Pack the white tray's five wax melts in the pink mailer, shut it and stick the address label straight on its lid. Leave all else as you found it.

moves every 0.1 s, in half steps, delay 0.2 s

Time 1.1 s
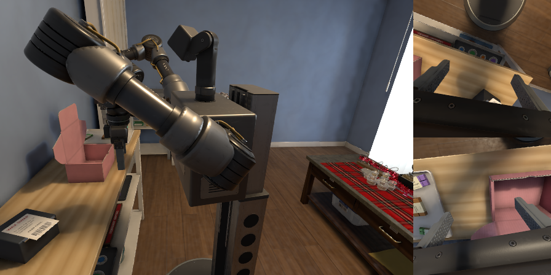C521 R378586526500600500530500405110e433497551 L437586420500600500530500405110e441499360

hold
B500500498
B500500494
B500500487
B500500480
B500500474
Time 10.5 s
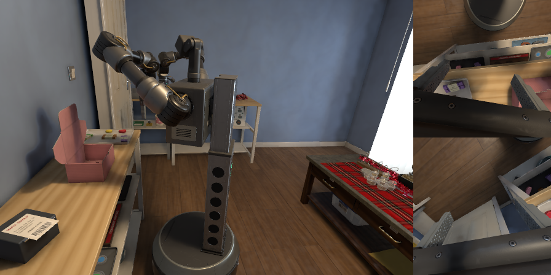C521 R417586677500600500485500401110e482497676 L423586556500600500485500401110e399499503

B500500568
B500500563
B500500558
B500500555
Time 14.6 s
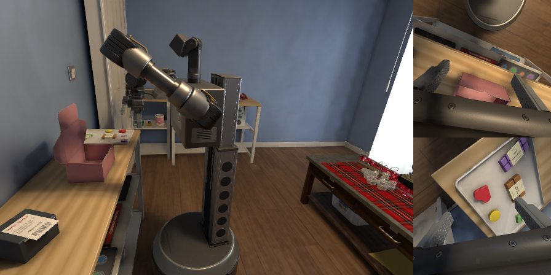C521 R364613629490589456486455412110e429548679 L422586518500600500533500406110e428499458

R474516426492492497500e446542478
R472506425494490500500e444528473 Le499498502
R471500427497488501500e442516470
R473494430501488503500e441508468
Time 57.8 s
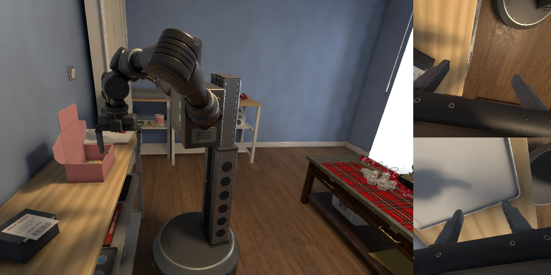C521 R363617581500600500600500503069e383528636 L434581426500600500599500516110e484502391

R488524620502508501500e554534573
R490520608502506501500e551526561
R491516592502506501500
R494510561
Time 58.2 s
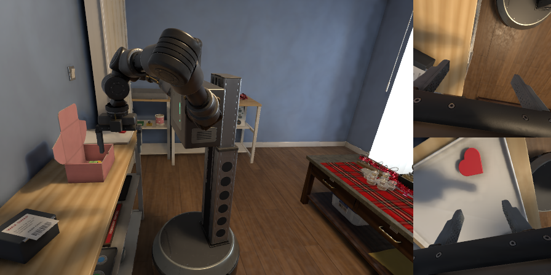C521 R360621607500600500600500497069e394536654 L434581426500600500599500516110e484502391

R497504528
hold
hold
R501500498500500500500
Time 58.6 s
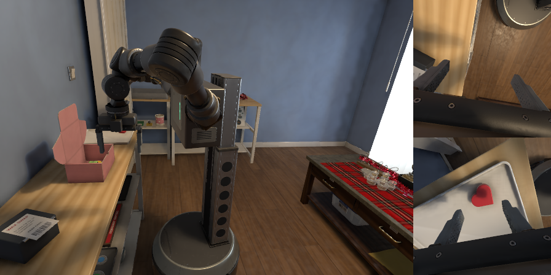C521 R359624621500600500600500494069e401540661 L434581426500600500599500516110e484502391

R500508500 L500500500500500500460
R500526500 L500500500500500500460
R500538500 L500500500500500500460
R500544500 L500500500500500500460
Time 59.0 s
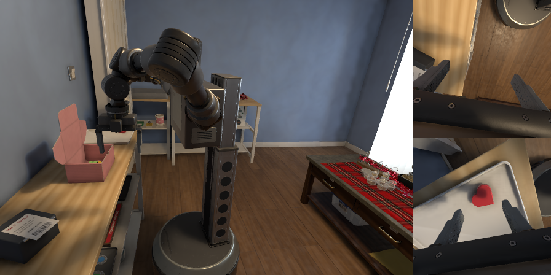C521 R359624621500600500600500494069e401540661 L434581426500600500599500516110e484502391

R500540500 L500500500500500500460
R500536500 L502500501500500500460
R502526501 L502500501500500500467
hold
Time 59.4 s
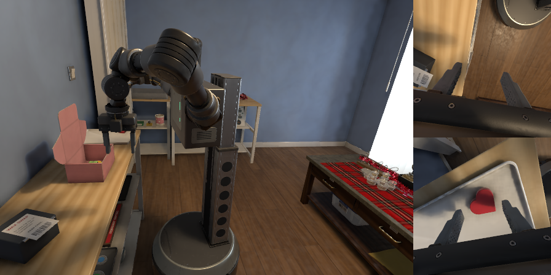C521 R359634621500600500600500494069e399544660 L434581426500600500599500516056e484502391

hold
hold
hold
R500500500500500500460
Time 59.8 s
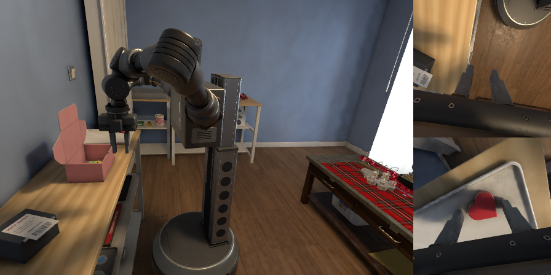C521 R359636621500600500600500494069e399544660 L434581426500600500599500516030e484502391

R500500500500500500460
R500500500500500500460
R501500498500500500460
R500500500500500500490
R500500500500500500490
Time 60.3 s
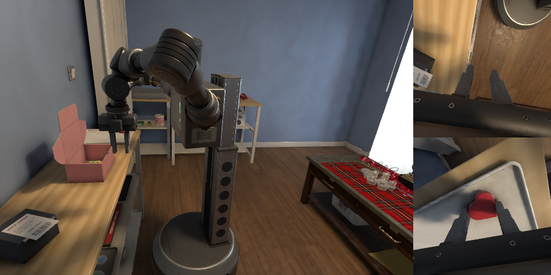C521 R359636621500600500600500494045e399544660 L434581426500600500599500516030e484502391

R500496500500500500490 L496500501
R501472498 L472498508504500501500
R501448490e504472499 L444498517508500501500
R504436457500498500500e487462481 L416500525512500502500
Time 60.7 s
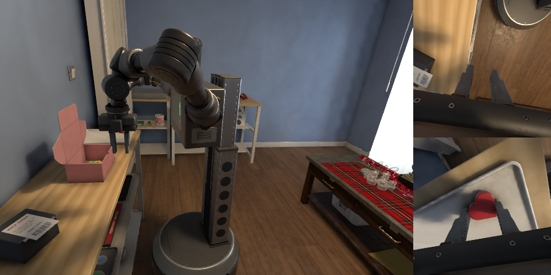C521 R359635621500600500600500494045e399544660 L433581426500600500599500516030e483502391

R507442420501494498500e467458460 L398500529514500502500
R509456391501492498500 L389500531516500503500
R510468381500494500500 L386502532516500503500
R514474376500494500500 L388500534515500505500
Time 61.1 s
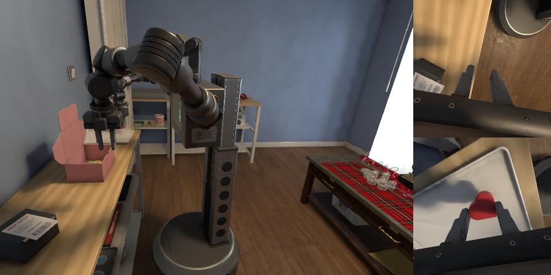C521 R360624612500600500600500496045e396538657 L418581431499600508599500516030e472502395

R514476376498492499500e445462406 L387498536515500505500
R514476376498492499500 L388498534516500503500
R514476376498492499500 L388498533516500503500
R514476376498492499500 L388498533515498505500
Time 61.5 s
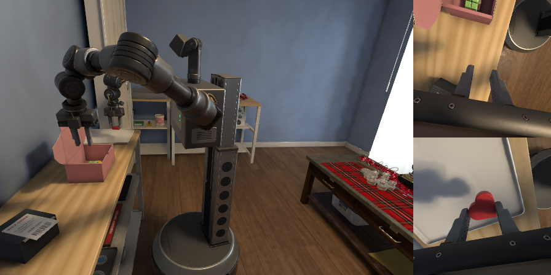C521 R362618587500600501600500501045e384530639 L394581438497598519599500516030e455504403

R514476376499492497500 L392498534515498505500
R513476378500492500500e474472386 L409498527511500504500
R514476376500494500500e483470385 L430498521509500503500
R515480377498494499500e490480385 L463498511
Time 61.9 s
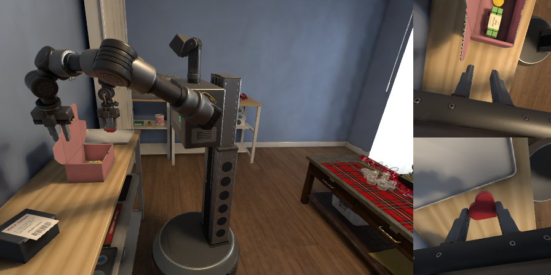C521 R365613561500600500600500507045e376524617 L371580445496595530599499517030e439509416

R518484375498492499500e496488385 L489500503
R519490373499492502500
R519496373499492502500
R510502375
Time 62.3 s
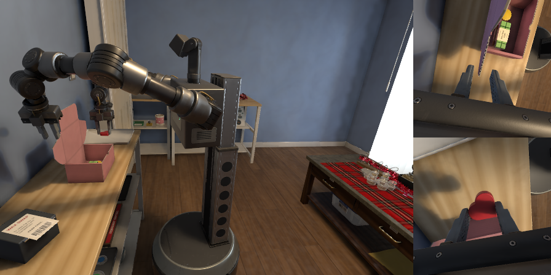C521 R368609535501600500599499512045e373519592 L361580447495594534599500516030e432511424

R501512382
R499550415e508536412
R496588454e497554444
R497596484e488564473
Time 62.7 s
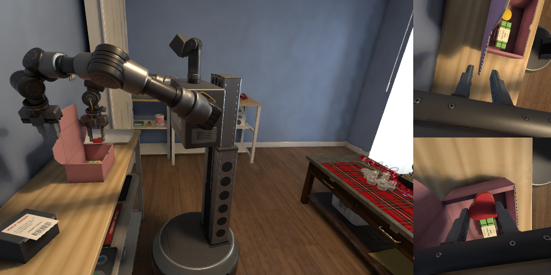C521 R371610509500600501599500516045e375521567 L361580447494594534599500517030e432511424

R496582499498498499500e487560489
R499564504e491544495
R501546503
R499524502
